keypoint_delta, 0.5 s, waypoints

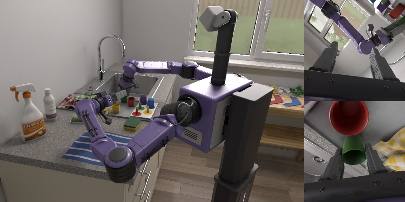R -152 594 1389, -23 96 18, -63 0 -78, 44. L -142 455 1072, 54 0 84, -75 45 48, 66. Base. Camera 1555, 2 41 91, 100 -4 0

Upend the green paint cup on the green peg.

R508414502492506479495497488 L500500500 B500500500
